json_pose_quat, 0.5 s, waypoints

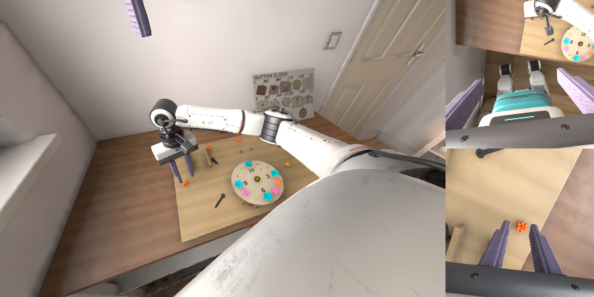R 481 -133 81, -6 0 -100, 5 100 -1, 35. L 341 -29 531, 0 0 -100, 0 -100 0, 128. Base. Camera 136 -49 542, 57 -43 -70, -60 -80 0
{"right": {"position": [0.481, -0.133, 0.081], "rotation": [0.031, -0.024, -0.999, 0.002], "gripper": 0.035}, "left": {"position": [0.341, -0.029, 0.531], "rotation": [0.000, -1.000, 0.000, -0.001], "gripper": 0.128}, "base": [0.000, 0.000, 0.000]}

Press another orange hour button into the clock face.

{"right": {"position": [0.489, -0.128, 0.069], "rotation": [0.028, -0.029, -0.999, -0.001]}, "left": {"position": [0.340, -0.030, 0.531], "rotation": [0.000, -1.000, 0.000, 0.000]}}
